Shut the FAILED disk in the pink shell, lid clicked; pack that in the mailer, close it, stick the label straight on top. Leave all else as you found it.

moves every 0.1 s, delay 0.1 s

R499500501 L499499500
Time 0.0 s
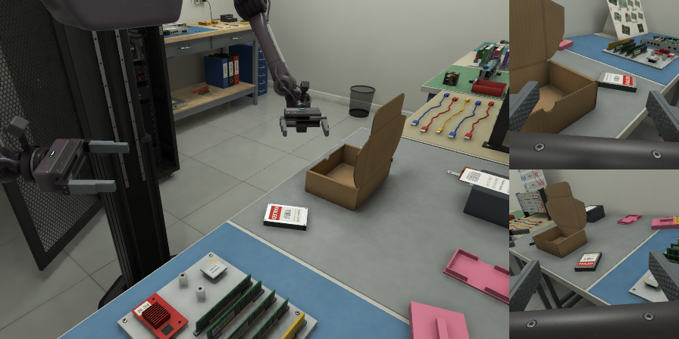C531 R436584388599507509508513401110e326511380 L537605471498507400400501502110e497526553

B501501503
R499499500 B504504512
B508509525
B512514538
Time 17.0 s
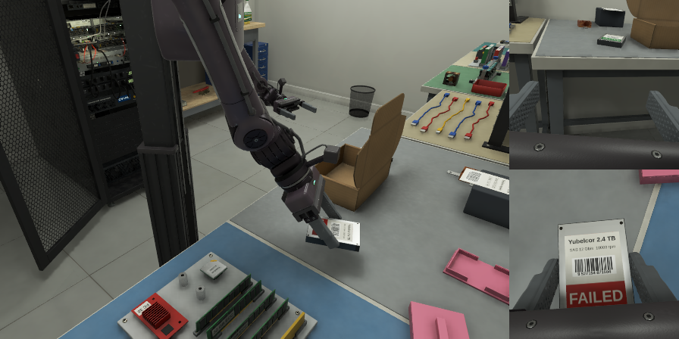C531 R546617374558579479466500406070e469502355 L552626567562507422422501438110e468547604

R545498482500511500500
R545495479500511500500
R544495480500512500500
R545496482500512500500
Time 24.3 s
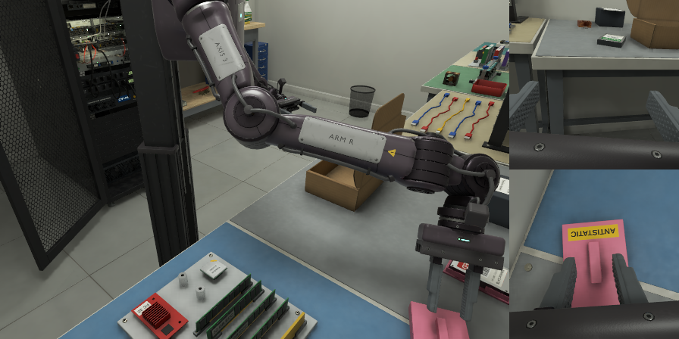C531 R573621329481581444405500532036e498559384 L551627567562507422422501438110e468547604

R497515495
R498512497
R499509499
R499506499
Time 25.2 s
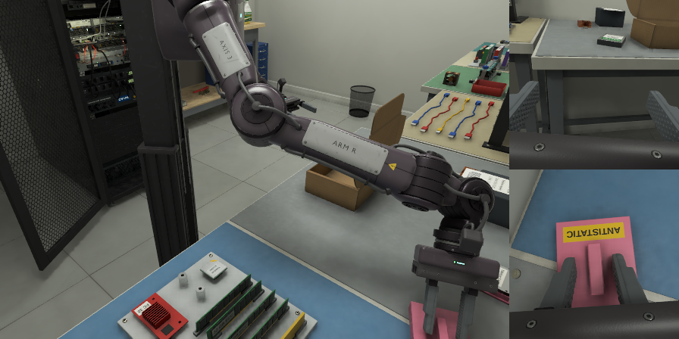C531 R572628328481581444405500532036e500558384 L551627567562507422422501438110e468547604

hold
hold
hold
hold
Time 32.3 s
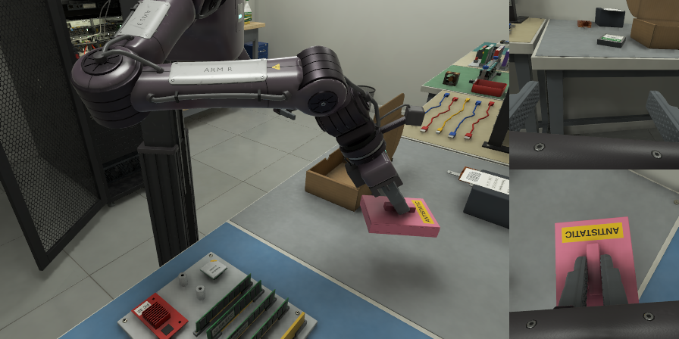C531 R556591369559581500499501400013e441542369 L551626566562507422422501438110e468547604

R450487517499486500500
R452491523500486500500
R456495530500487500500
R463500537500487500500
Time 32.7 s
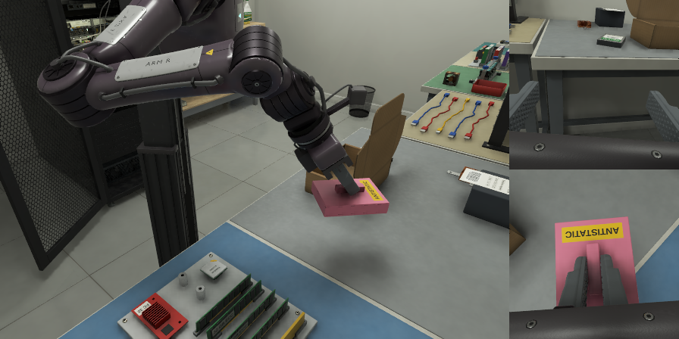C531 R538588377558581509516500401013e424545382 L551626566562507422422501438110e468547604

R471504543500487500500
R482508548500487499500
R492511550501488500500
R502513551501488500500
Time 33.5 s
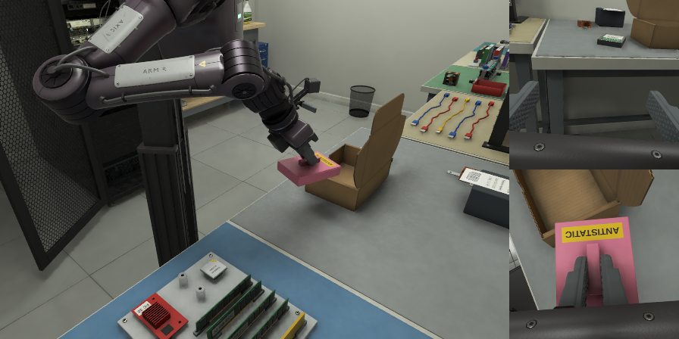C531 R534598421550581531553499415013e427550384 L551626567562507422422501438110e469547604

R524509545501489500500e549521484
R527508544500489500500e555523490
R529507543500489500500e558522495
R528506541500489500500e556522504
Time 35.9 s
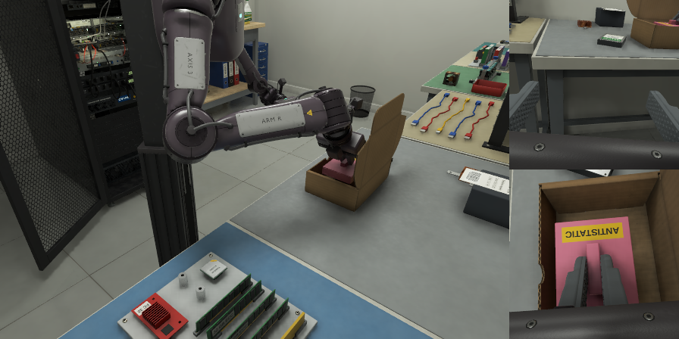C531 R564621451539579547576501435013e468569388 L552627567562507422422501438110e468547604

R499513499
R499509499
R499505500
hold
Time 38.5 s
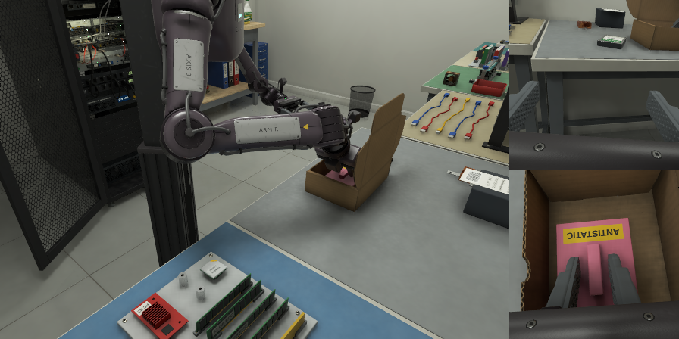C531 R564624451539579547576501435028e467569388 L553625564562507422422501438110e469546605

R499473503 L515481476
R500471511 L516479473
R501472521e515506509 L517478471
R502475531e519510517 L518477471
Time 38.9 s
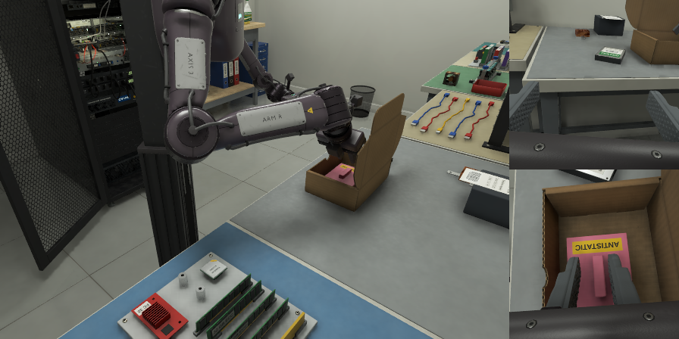C531 R564612455539579547576501435028e472569388 L560617553562507422422501438110e470542607

R503479538 L518477472
R503482540 L516479474
R503485536 L514482477
R502488528 L511485481
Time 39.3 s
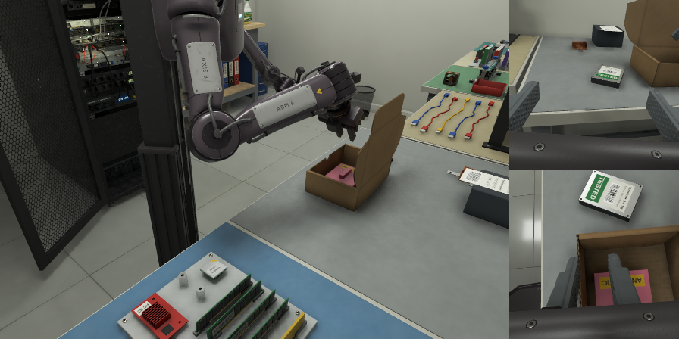C531 R566603471539579547576501435028e482573397 L568608541562507422422501438110e473541608

R500492519 L507489487
R499496508 L502494493
hold
hold
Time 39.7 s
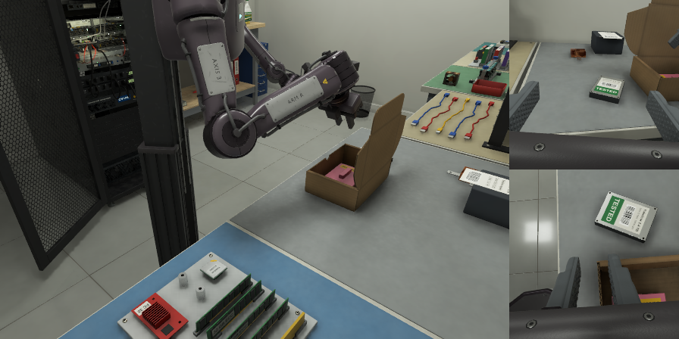C531 R567601478539579547576501435028e486574400 L571604537562507422422501438110e474541608

L499499499
B500501498
B499506492
B498513481
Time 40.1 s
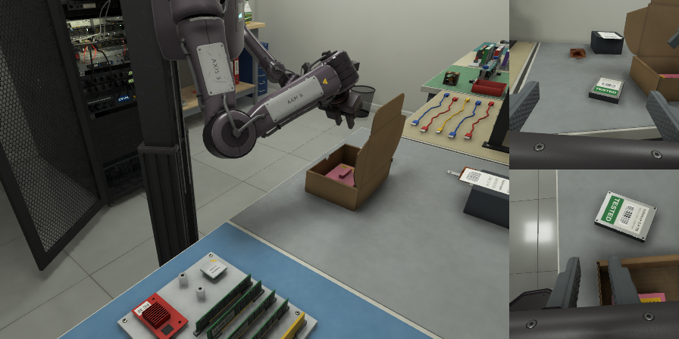C531 R567601477539579547576501434028e485574401 L571604536561507421421501439110e475541609

B498521469
B498528459
B497534450
B496539441
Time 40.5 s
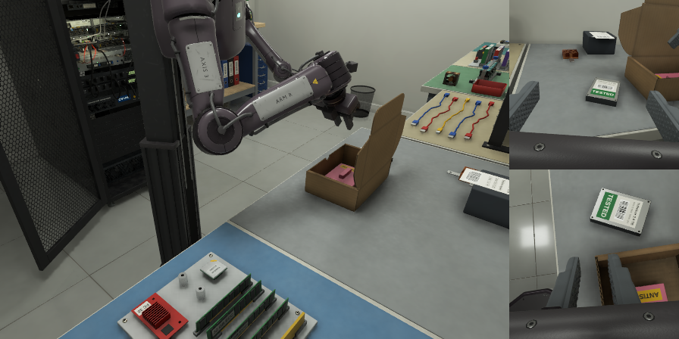C531 R565601476545579542567501426028e475574410 L577604534552507415414501448110e490541618

B496544434
B497548429
B497550426
B497551423
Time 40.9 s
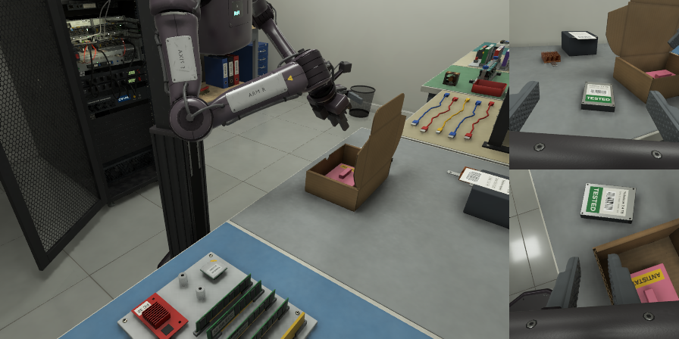C531 R561601474553579531550501413028e459574428 L585604528532507406405501468110e519541628

B497552423
B497551423
B497549426
B497546432
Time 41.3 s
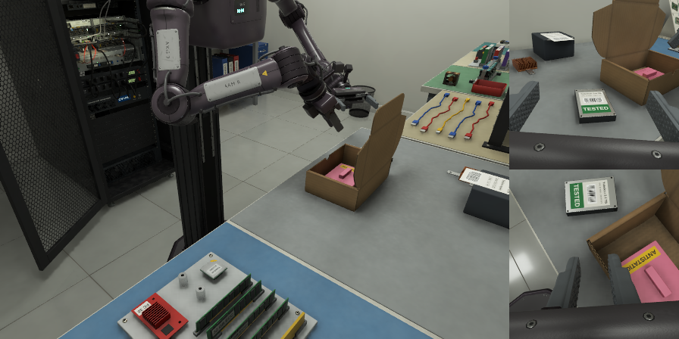C531 R558601473558579519531501405028e447574452 L593604521512507401401501488110e552541632

B497542438
B497536445
B497530454
B497524464
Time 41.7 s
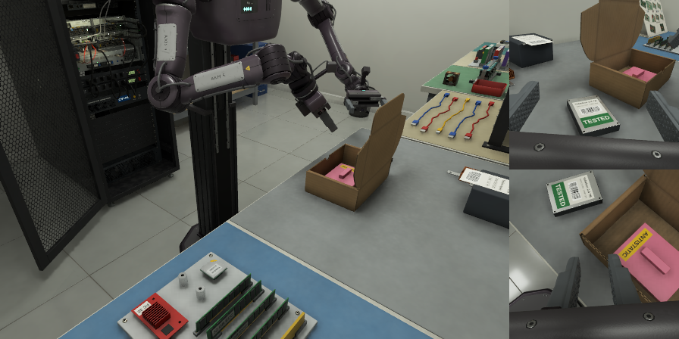C531 R555601473560579508513501401028e442574471 L598604513494507400400501507110e576541631

B498517474
B499510485
hold
hold
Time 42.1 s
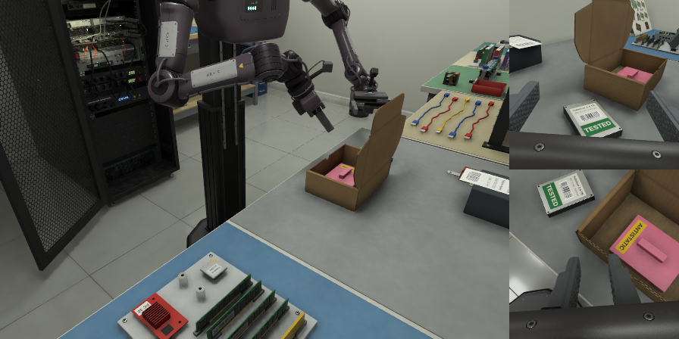C531 R554601473561579504506501400028e441574477 L599604510487507401401501513110e584541629

hold
R499499501
hold
hold
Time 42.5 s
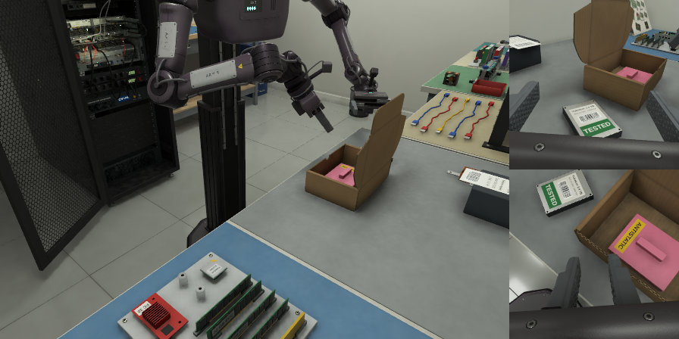C531 R553601472561579504506501400028e441574476 L599604510487507401401501513110e583541629

hold
hold
hold
Re499497494
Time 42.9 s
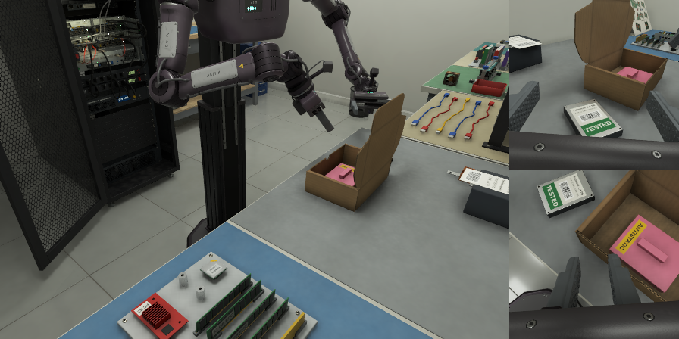C531 R554601472561579504506501400028e441574477 L599604510487507401401501513110e583541629

R499499501e496489481
Re493481470
Re493477467
Re495476469
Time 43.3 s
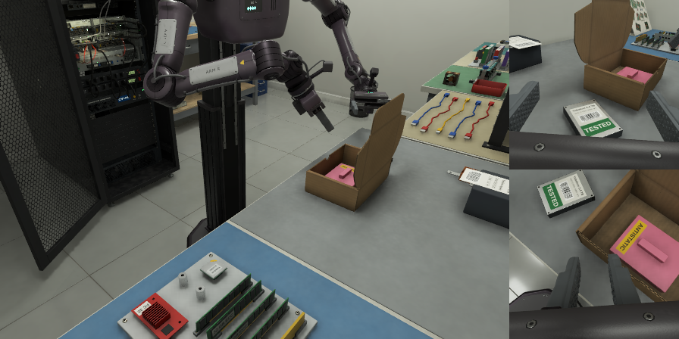C531 R554601473561579504506501400028e438567466 L599604510487507401401501513110e583541629

Re497475471
Re499475473
Re500475475
Re502474477
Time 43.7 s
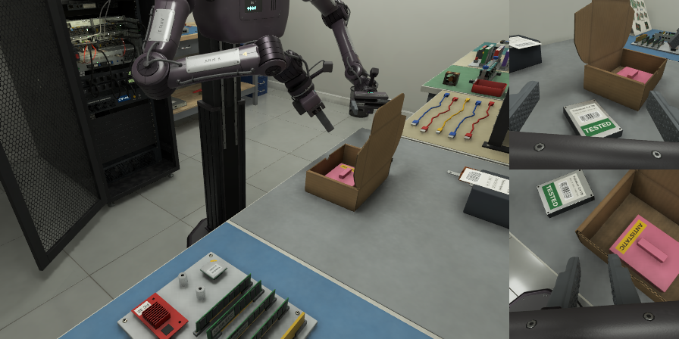C531 R554601473561579504506501400028e438556454 L599604510487507401401501513110e583541629

Re503474479
Re504474481
R498500500e505474483
Re506474484
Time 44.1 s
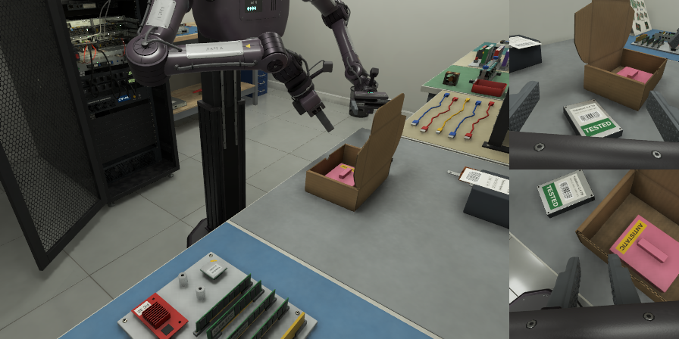C531 R554601473561579504506501400028e439544445 L599604510487507401401501513110e583541629

Re507474485
Re509474487
Re509474488
Re510474489
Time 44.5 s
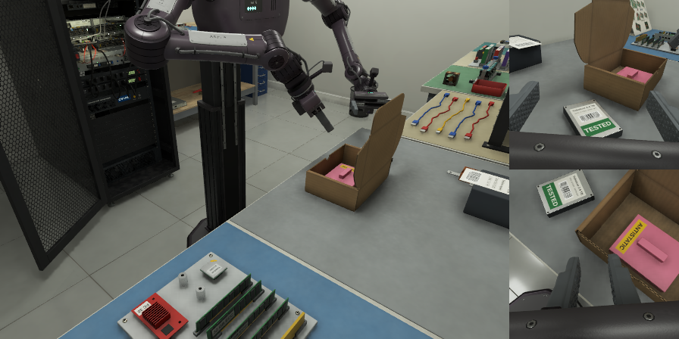C531 R554601473561579504506501400028e442533439 L599604510487507401401501513110e583541629

Re511473490
R498497498500500500503e509475492 L499498499501501499460
R494493490e498482496 L500497493504503498460
R490489481500499500500e487487499 L500495486508504497460
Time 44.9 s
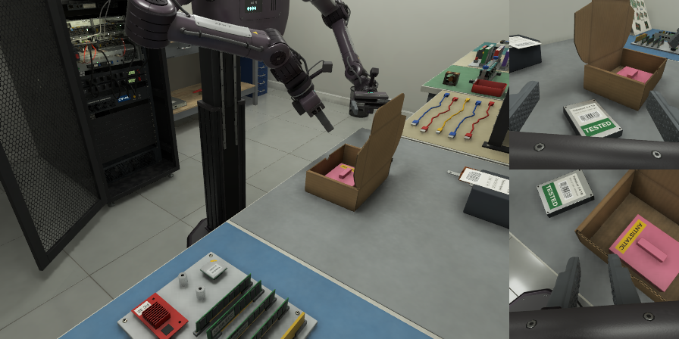C531 R553600471561579504506501400028e444523436 L599604509485510402401502515110e585540629

R486485471500498500500e479485500 L501493480511506495500
R484481463500497501500 L501491477513508494460
R485479459499495502500 L503490474515509494460
R488479457499493502500 L503490473517510493463
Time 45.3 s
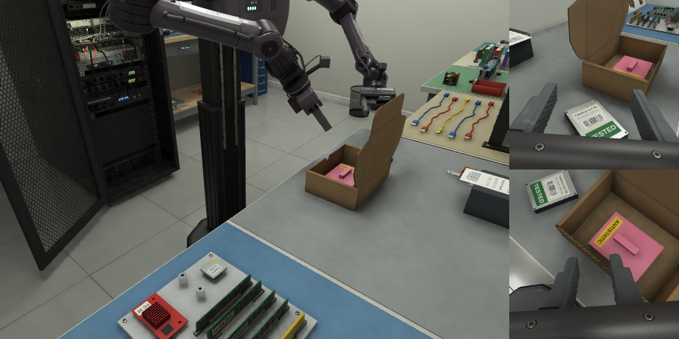C531 R547592456559580507511500401031e434515437 L600601499476529407404505527053e593535623

R493481456498490503500 L504489472518511492500
R498483454498488504500 L505489472518511493500
R503487454498485505500 L505488471519511493500
R507491453497482506500 L505487471519511492500
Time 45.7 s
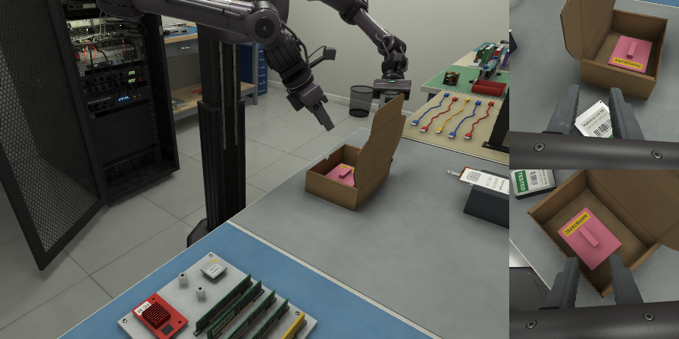C531 R546585435553584515529499404031e437510436 L603596486467556424410506544030e601539608

R508494453496479507500 L505487473518511492500
R508495454496477507500 L504488475517511493500
R507496458496477507500e567478505 L503488478515509494500
R506498462496477507500e575477513 L502489481513508494500e509486445
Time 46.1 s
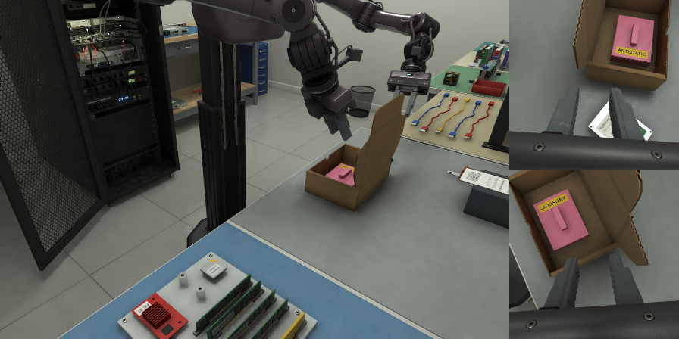C531 R549583417539589525556499417031e460502435 L605592475464574444418503557030e608539583

R504497469496480506500 L502490486511507495500e507480453
R503495477496485504500 L502492490508505496500e505480463
R501497489 L501495495504503498500
R498498498499498500500
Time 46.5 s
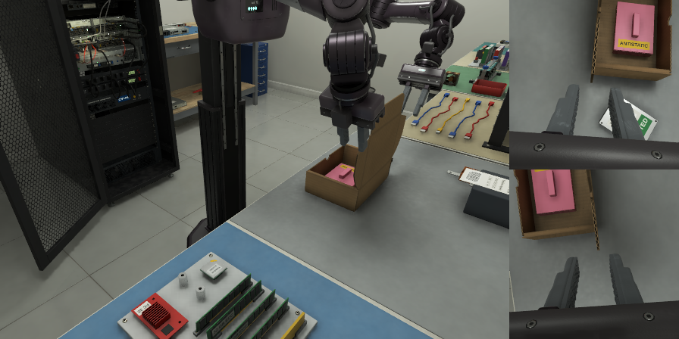C531 R552582405524593529576500435031e482498442 L606589469465584458424500564030e610532569

R496500502
hold
hold
hold
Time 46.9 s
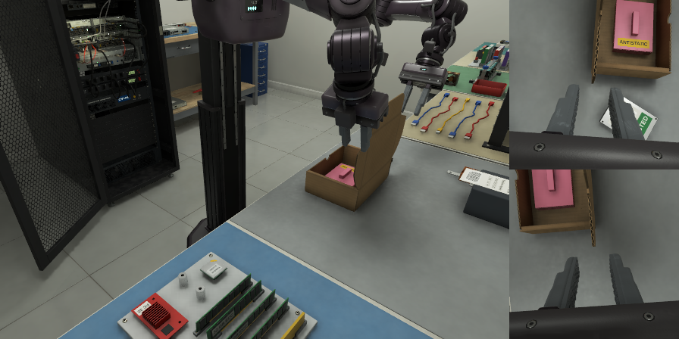C531 R552582405524593529576500435031e482498442 L606589469464584459424500565030e610532569

R498501502 L498499500
R498501503
R497500503
hold
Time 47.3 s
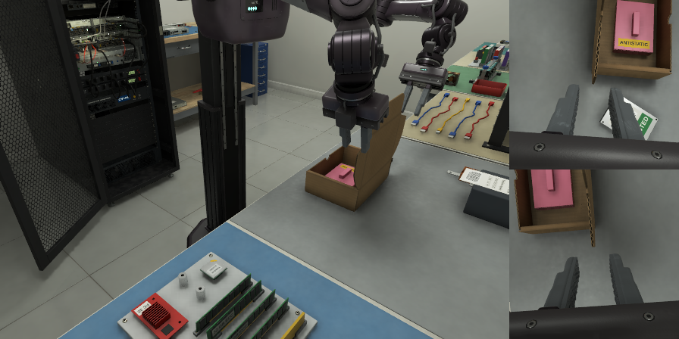C531 R552583405524593529576500435031e482498442 L606589469464584459424500565030e610532569

hold
R498500502 L499500501
R499504503 L498503500
R500509505 L496507498e500498494
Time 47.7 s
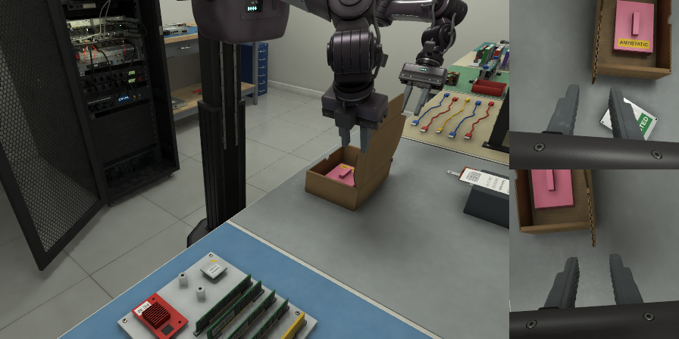C531 R552583405524593529576500435031e482499442 L606589469464584459424500565030e610532569

R502514507 L494511496e500497493
R503517507 L494512494e500496492
R503519508 L493513494e499498491
R503520508 L493514494e498501490
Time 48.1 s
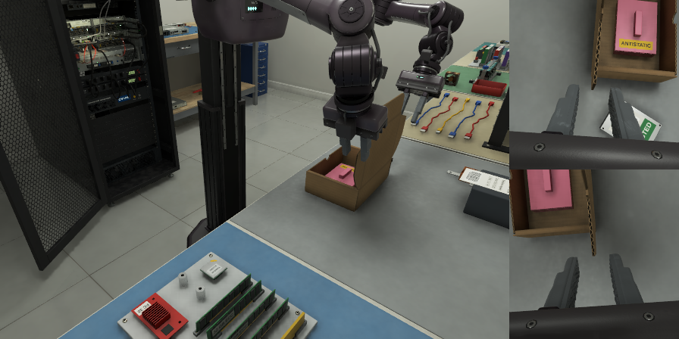C531 R554591407524593529576500435031e483503442 L604595466464584459424500565030e610531567

R503519508 L493514494
R503517507500500500494 L493512494500499500494
R501513506 L494510496
R500509505 L495508497
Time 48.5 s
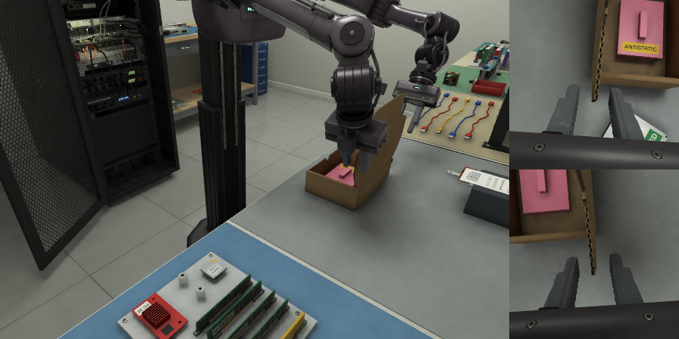C531 R556599410524593529576501435031e485508443 L601602463464584459423499564024e609533565

R499504504
L498500500500500499494
R498499502499500500494
L499499501500500500494
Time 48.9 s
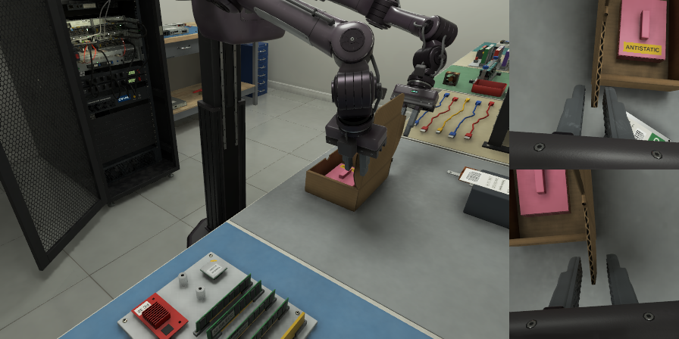C531 R556600410524593528576500435019e486508443 L601602463465584459423500564013e608533564

R497499501500500500494
L499499501500500500496
R498499502500500500496
L498499501500500500497
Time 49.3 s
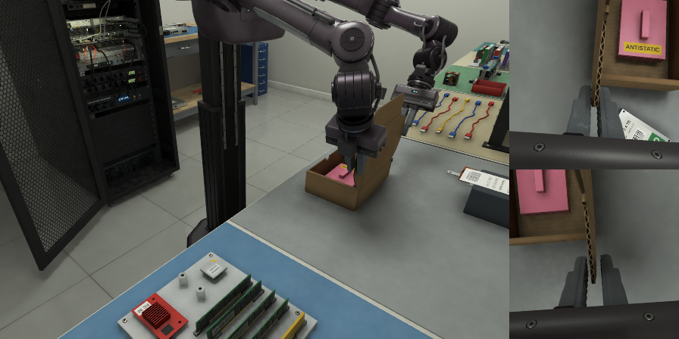C531 R556600410524593529576500435008e486508443 L601602463465584459423499564006e608533564

R498499502500500500497
hold
R497499502500501500497
hold
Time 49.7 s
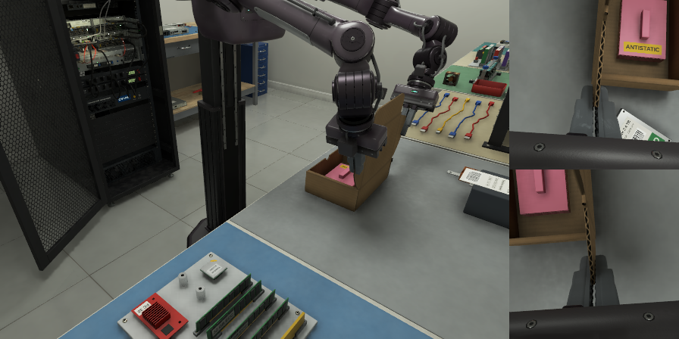C531 R556600410524593529576500435002e485508443 L601602463465584459423500564002e608533564

R497499502500500500500
R498499502500500500504
hold
L498498501
hold
L498498501
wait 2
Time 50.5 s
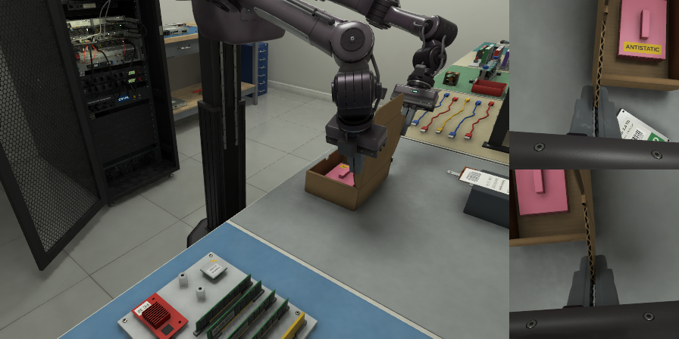C531 R556600410524593529576500435002e485508443 L601602463465584459423499564002e609533564

R497499502500500500500
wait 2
R496500503500504500500 L497499501500497500500
R495500504500508500500 L496499502500492500500
R494500506500512500500 L494498503500488500500
R494500507500515500500 L493498504500485500500
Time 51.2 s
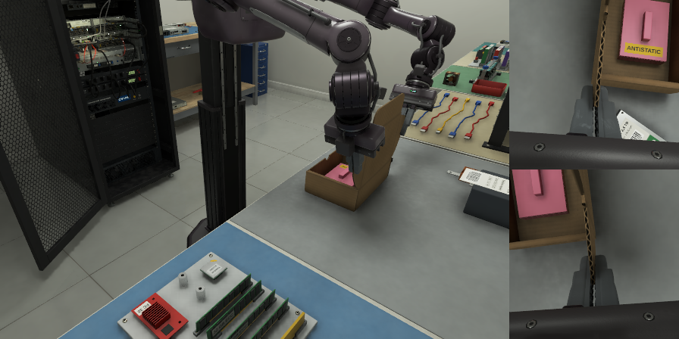C531 R555600411527593525568500427002e479508440 L600602464470584455417500556002e609535568

R494500508500517500500 L493498504499483500500
R494500508501518500500 L493499503499482500500
R495499508501518500500 L492498502500481501500
R496499508501518500500 L492498502500481501500
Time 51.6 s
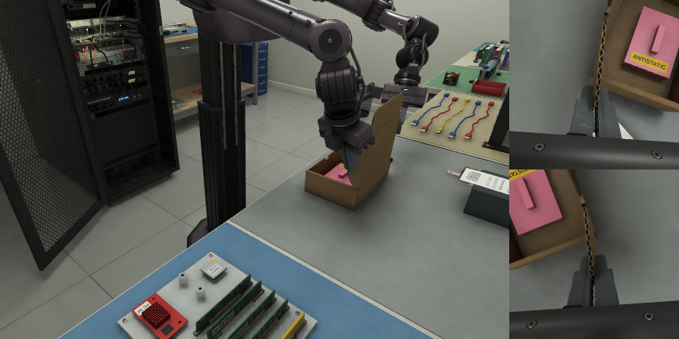C531 R553600413532593518549500413002e467509436 L598602465481584449406500535002e608537575

R497500508500518499500 L492499501499482500500
R497500508500518499500 L492499501499482500500
R497499508501518500500 L492499500500482500500
R498499508501519500500 L492499500500482501500
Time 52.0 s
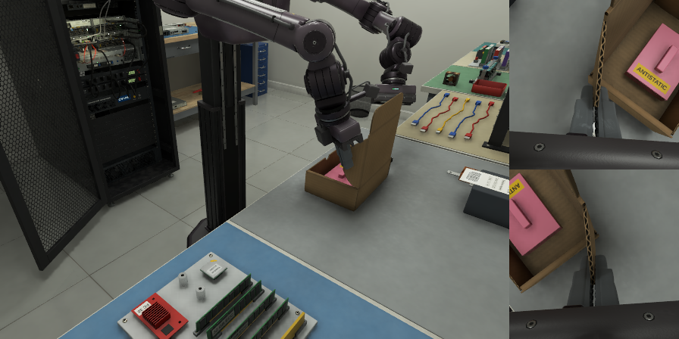C531 R552600416536593507520500402002e459511435 L594602466499584446400500503002e607540578

R499500508500518500500 L492499500500482501500
R499500509500518500500 L493499499500482500500
R499500509500518500500 L492499498500482500500
R500500508500518500500 L492499499500482500500
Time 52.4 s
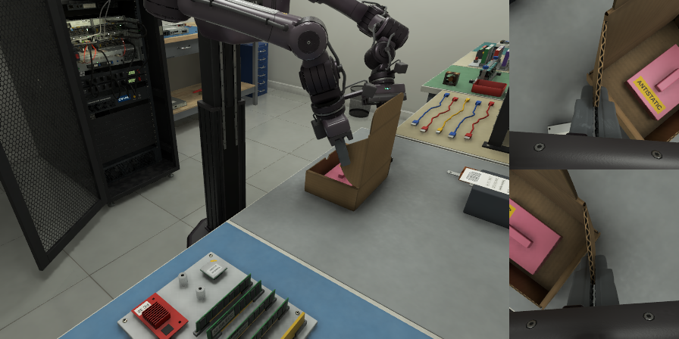C531 R552600419537593497491500400002e456513435 L592602465514584448403500475002e605543575

R501500508500518500500 L492499498500482500500
R501499508500518500500 L493499497499482500500
R502499508500518500500 L493499497499482500500
R502500508500518500500 L493499497500482501500
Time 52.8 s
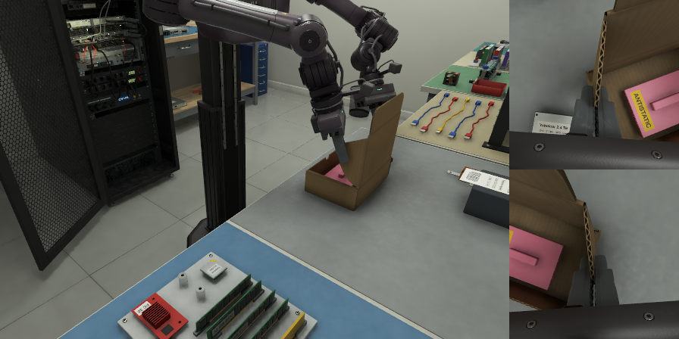C531 R552600422535593488467500406002e456515435 L589602464526584452412500452002e602548567

R503500508500518500500 L493499497500482501500
R503500507499517500500 L493500497500482500500
R502500507499517499500 L494500497499483499500
R502501507498515498500 L494500497498485498500
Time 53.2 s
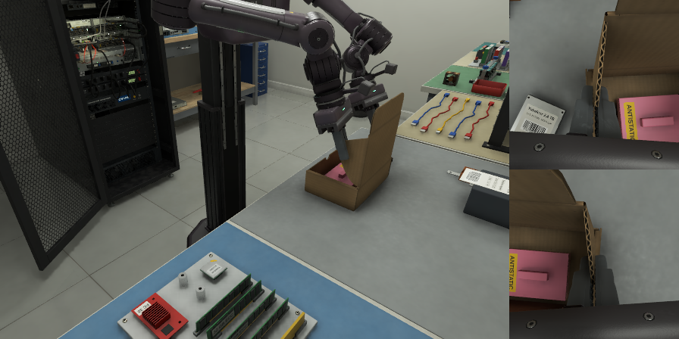C531 R554600425530593477440500420002e461517436 L587602462540584462431500427002e594553555

R499503507496511495500 L493501500496489496500e484513492
R497504508494507492500 L492502502493493493500e493509506
R494506508491504489500 L491503504491497490500e513490509
R493508508490501488500 L490505506490499488500
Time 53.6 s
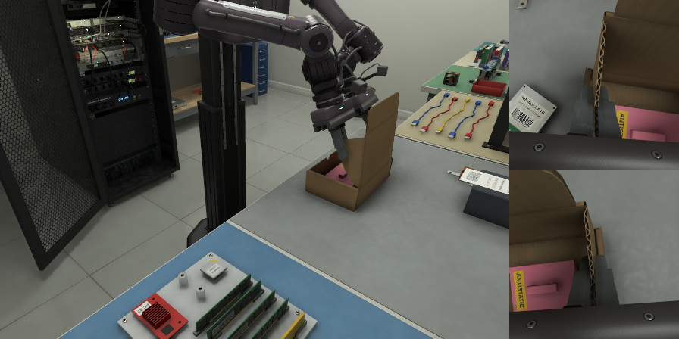C531 R553602428537586465430501429002e457520436 L584604462553575460441499419002e592556556

R493509508489500487500 L491507506489500487500
R493511507489499487500 L492508505489501487500
R493511507489499487500 L494508505489501487500
R494512507489499487500 L495508505489501487500
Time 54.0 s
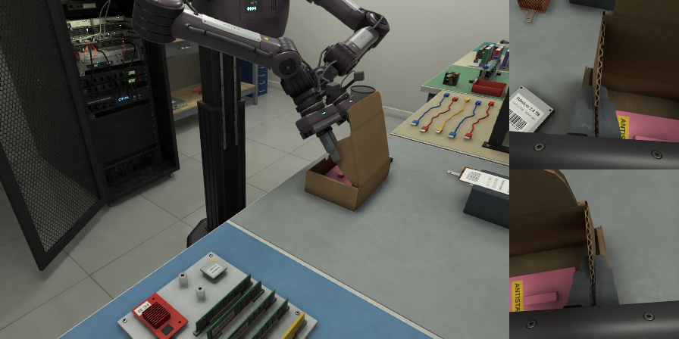C531 R551606430553570452430503429002e446524436 L581608465566556450441497419002e600541549

R494512507489499488500 L496508504490501487500
R494511506490499489500 L496507503490500487500
R496510504492499492500e513510502 L497506502492500490500
R497507503494499494500e509512503 L498504501494501492500
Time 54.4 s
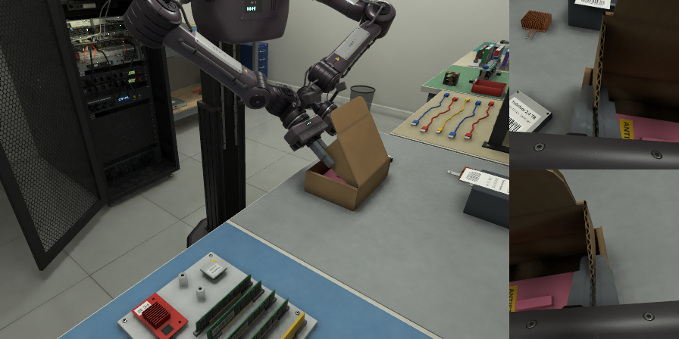C531 R549609432563553443431505428002e449526437 L580611467574537444440496420002e595537537

R498504502e505508502 L499501501
R499502502499500500500e501504501 L499499501499500498500
hold
hold
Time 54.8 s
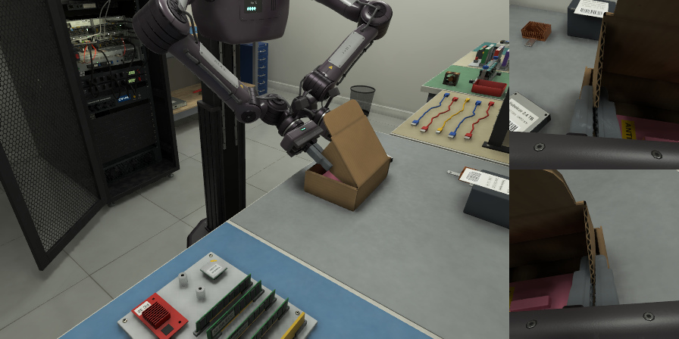C531 R548611432565548441431505428002e451528437 L580612467575531442440496420002e593537535

R499501502500499501522
hold
hold
L500499501
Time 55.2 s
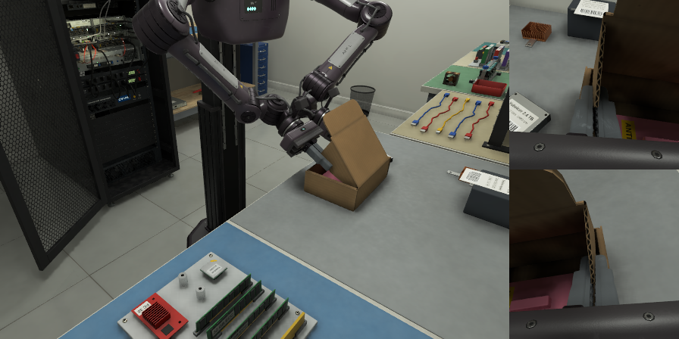C531 R548611432565549442431505428021e450528437 L580612467575531442440496420002e593537535

hold
hold
R499498501
R495495505e493503501
